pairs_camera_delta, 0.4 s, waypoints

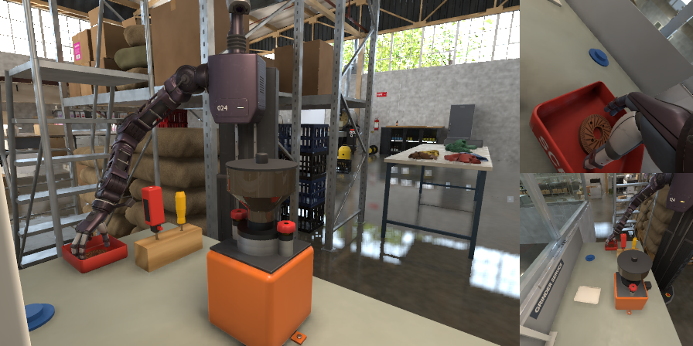R -499 231 842, 0 98 18, -39 16 -91, 74, tips 13 -4 105, 20 82 105, 5 85 106, -8 33 55, -18 33 50. Base. Camera 409, 0 -98 -18

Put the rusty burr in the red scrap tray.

position x=+0 y=-79 z=-14 rotation rx=+0.1 ry=+0.0 rz=-0.1 grip=-1 thumb thumb_x=+0 thumb_y=+0 thumb_z=+0 index index_x=+0 index_y=+1 index_z=+0 middle middle_x=+0 middle_y=-1 middle_z=+0 ring ring_x=+0 ring_y=+0 ring_z=+0 little little_x=-1 little_y=+0 little_z=-1 | base forward=+0 left=+0 turn_left=+0.0
